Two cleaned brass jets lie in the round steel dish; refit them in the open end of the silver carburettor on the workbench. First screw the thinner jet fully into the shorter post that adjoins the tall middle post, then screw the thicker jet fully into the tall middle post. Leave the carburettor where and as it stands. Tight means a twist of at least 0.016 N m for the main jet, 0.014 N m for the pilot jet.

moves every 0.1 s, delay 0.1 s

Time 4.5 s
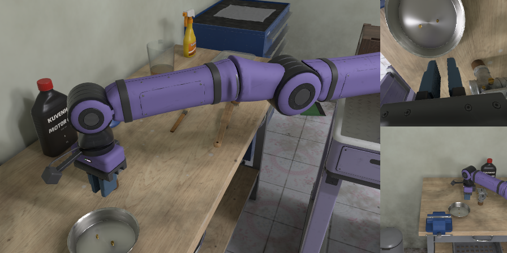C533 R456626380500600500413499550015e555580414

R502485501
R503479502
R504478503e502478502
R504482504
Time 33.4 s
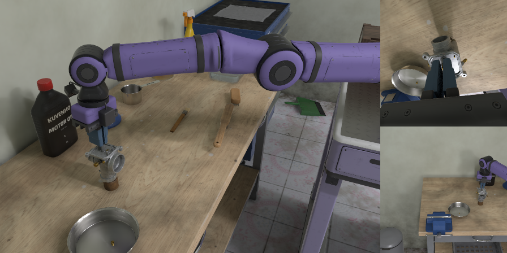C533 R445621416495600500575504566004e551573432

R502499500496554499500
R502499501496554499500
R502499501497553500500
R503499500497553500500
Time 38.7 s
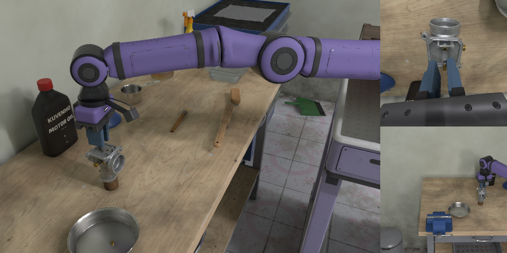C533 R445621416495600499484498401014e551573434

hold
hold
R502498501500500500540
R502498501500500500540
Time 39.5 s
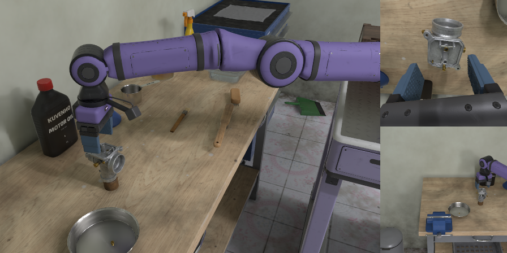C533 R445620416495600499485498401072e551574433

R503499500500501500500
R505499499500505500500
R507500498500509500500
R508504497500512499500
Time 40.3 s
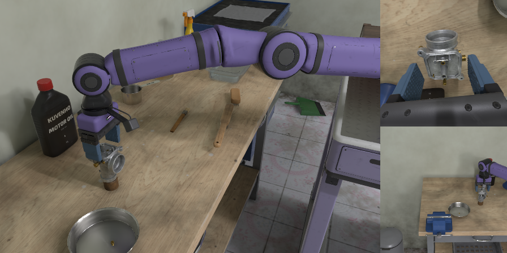C533 R448626414499600500460500408072e551570433

R501504500500505499500
hold
hold
hold
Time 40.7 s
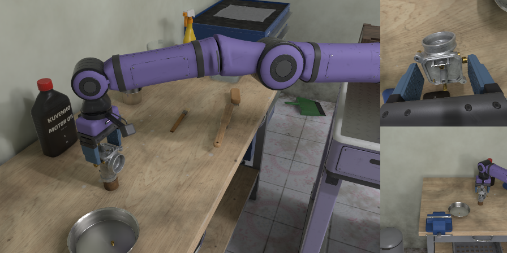C533 R448627414500600500456500410072e551575433

hold
R502498501500500500497
hold
R502498500500500501497
hold
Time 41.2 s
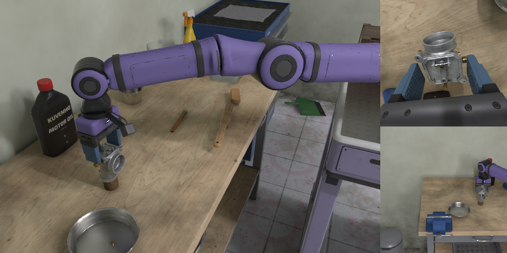C533 R448627414500600500456500410066e551573433

R502498501500500500497
hold
R502499500500500500497
hold
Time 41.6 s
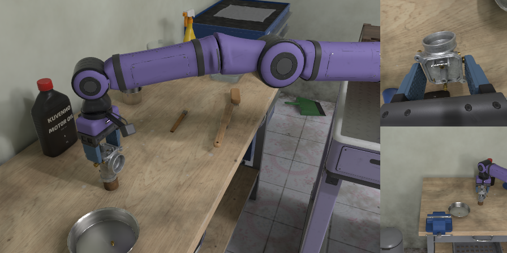C533 R448627414500600500456500410060e551573433

R502498501500500500497
hold
R502498501500500500497
hold
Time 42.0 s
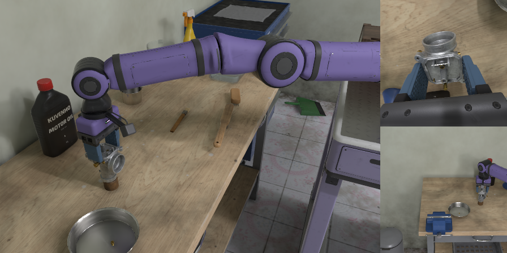C533 R448627414500600500456500410056e551574433

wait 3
R502497500
R502496500
R503495500499499500500
R504495501499498501500
R505496501500497501500
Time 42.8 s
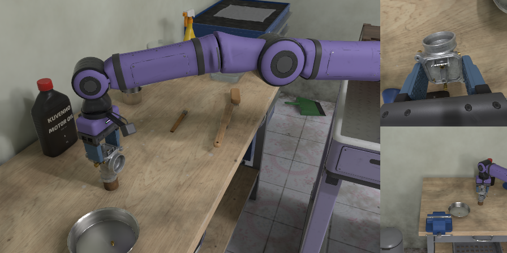C533 R449627414500600500458500409056e551570434

R505496500500497500500
R505497500500497500500
hold
R503497500500499500500
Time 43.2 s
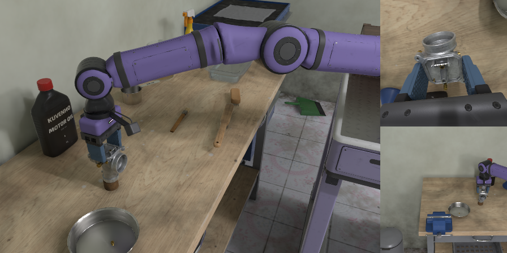C533 R450627414500600500461500408056e552565434

R502499500
hold
hold
R502499501500500500514
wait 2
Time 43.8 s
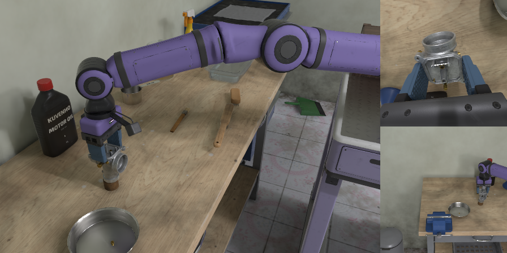C533 R450627414500600500461500408056e552565434

hold
hold
hold
hold
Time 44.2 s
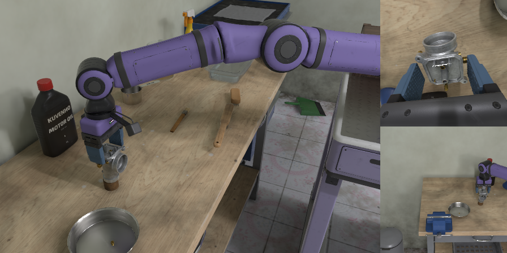C533 R450627414500600500461500408070e552565434

hold
R501496500
R501494500
R502491500500499501500
R502488501500497501500
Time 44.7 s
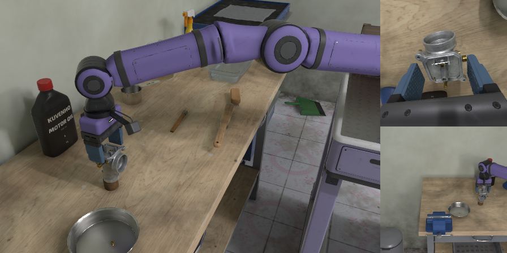C533 R450625414499600500462500407070e552564434

R500485502500494501500
R498487502500492501500
R496489503500490501465
R495492504500489501500
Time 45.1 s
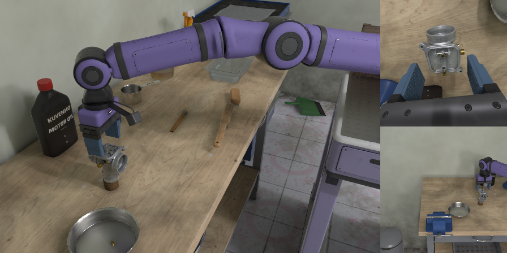C533 R448620414498600500473500404064e552565434

R496495503500490501460
R498498502500492501472
R500499501500495501500
R501501501
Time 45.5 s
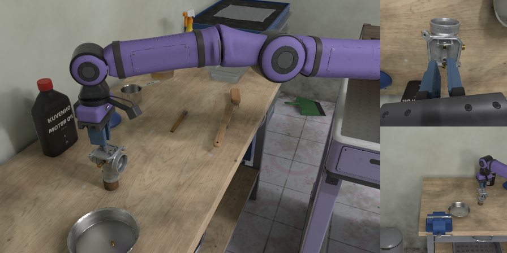C533 R447620415497600500485499401014e551571434

R502500500
R502501500
hold
hold
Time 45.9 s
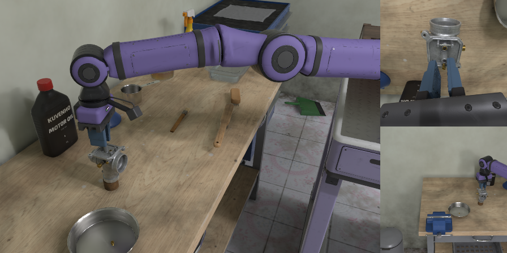C533 R447621415497600500485499401014e551571434

hold
R502499500
hold
R502499501
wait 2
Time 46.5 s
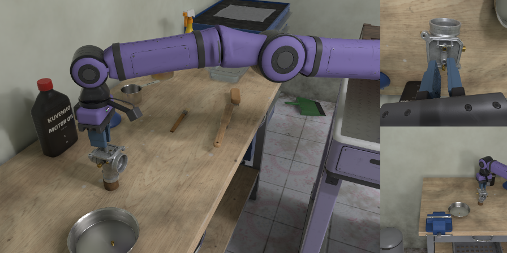C533 R447621415497600500485499401014e551571434

hold
R502498500500500500492
hold
hold
hold
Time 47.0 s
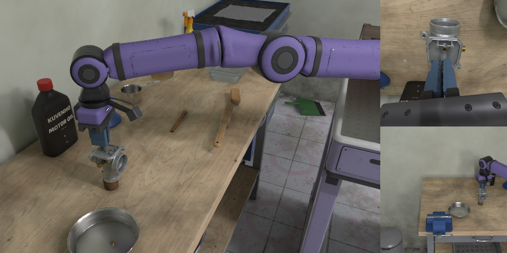C533 R447621415497600500485499401005e551571434

R502499501500500500497
hold
hold
R501499500499509500508
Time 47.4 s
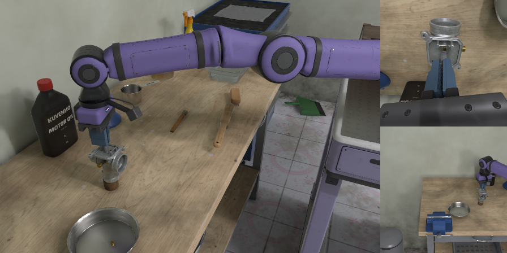C533 R447621415497600500485499401004e551571434

R501500500499521500500
R502500500499536500500
R502500500499548499500
R502500500498553499500
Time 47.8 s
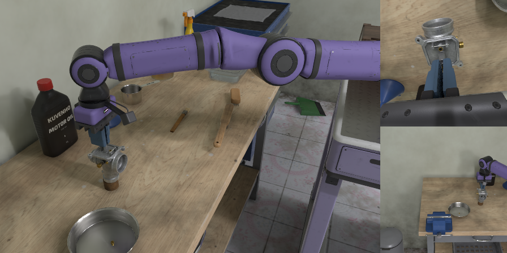C533 R447621415497600500448498415004e551574433

R502500500498555500500
R502500501498555500500
R502500500498554499500
R501500500498554499500
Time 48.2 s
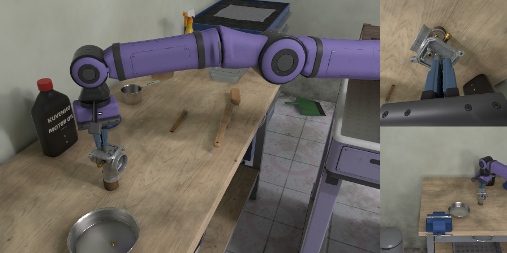C533 R447621415497600499402497480004e551573433

R502500500498554499500
R502500501498555499500
R502500500498555500500
R501500500498555500500
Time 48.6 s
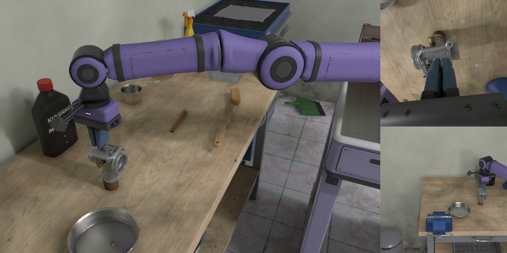C533 R446621415497600499424498566004e551572432

R502500501498554499500
R502500501498554499500
R502500500498555499500
R501500500498554499500
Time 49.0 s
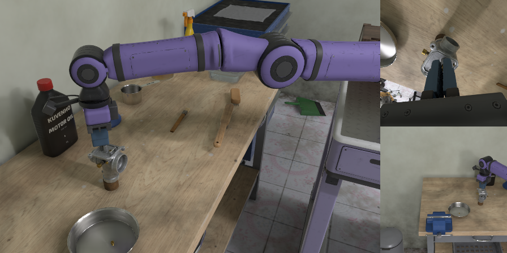C533 R446621415497600499496501600005e551573432

R501500500498554499500
R502500500498554500500
R502500500499554500500
R502500500498553499500
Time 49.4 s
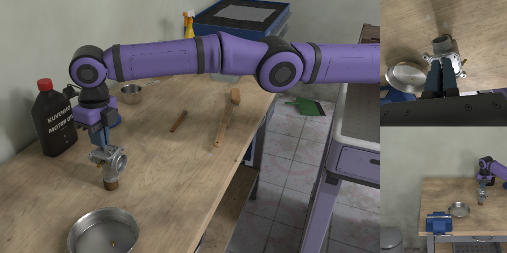C533 R447621415497600499563502578005e551572432

R502500500498554499500
R502500500498554499500
R502500500498555500500
R502500500498554500500
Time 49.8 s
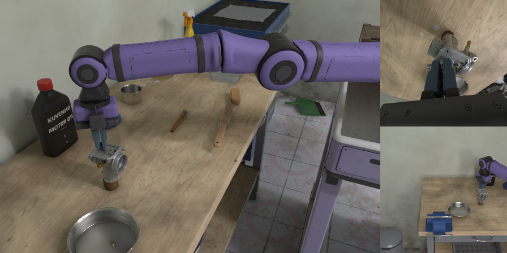C533 R446621415497600500600503508005e551572432

R502499500498554499500
R501499500498554499500
R502499500499552500500
R502499500499542500500
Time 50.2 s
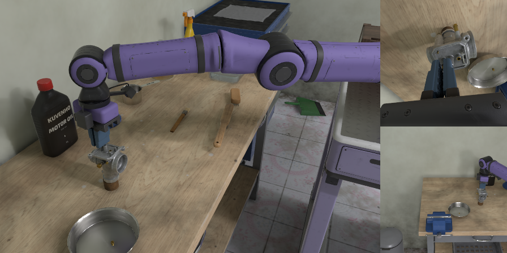C533 R447621415497600500568502426005e551572431

R502499500499528500500
R501499501499514500500
hold
hold
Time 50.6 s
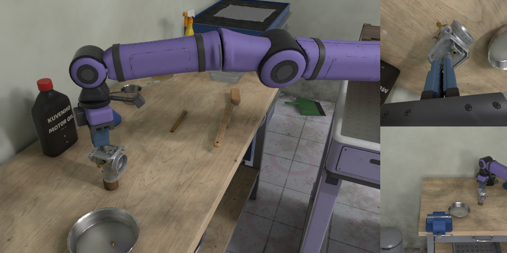C533 R447621415497600500545501411005e551572431

hold
R502498501500500500500
hold
hold
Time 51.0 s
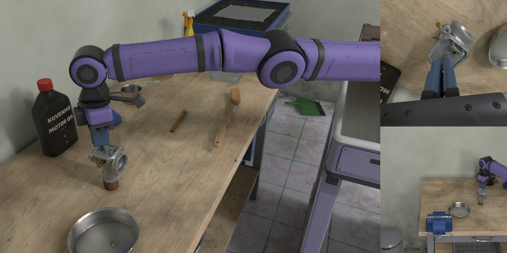C533 R447621415497600500545501411005e551572431

hold
R502498500500500500510
hold
hold
hold
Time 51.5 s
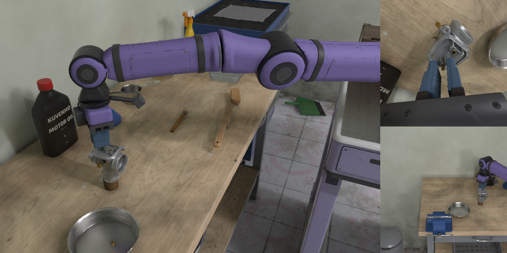C533 R447621415497600500545501411015e551573431

R502498501500497500500
R502498500500490500500
R502498500500482501500
R502498501501471501500
